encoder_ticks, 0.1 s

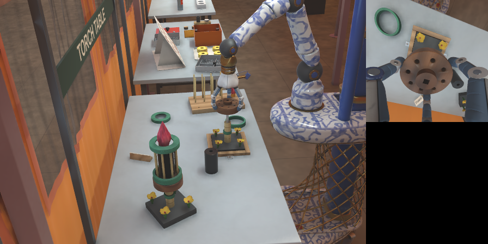R joints -6 13 15 110 -5 56 -54, 442 130 213, 2 -1 -100, 21 98 -1, 98, tips 0 -58 147, 49 28 146, -50 28 147. Torso joints 529. Base. Camera 618 1648 985, 1 -87 -49, -100 2 -6
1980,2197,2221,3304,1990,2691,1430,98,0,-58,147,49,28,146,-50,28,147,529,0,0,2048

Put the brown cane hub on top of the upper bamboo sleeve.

1978,2206,2221,3316,1985,2669,1428,83,0,-41,146,25,15,143,-27,17,145,529,0,0,2048
